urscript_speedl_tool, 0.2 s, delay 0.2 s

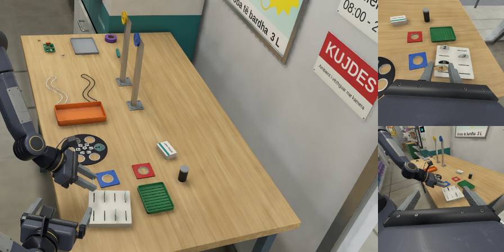R -148 864 719, 11 27 96, 99 -2 -10, 110. L -115 1032 975, 78 61 12, 15 0 -99, 37. Camera 1109, 11 61 78, 98 -18 0

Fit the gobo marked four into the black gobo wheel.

speedl(in_tool([0.001, -0.002, 0.001, 0.00, 0.00, 0.00]), a=5) # right
rq_move(0) # right
speedl(in_tool([-0.049, -0.202, -0.067, 0.15, -0.22, -0.11]), a=5) # left
rq_move(174) # left
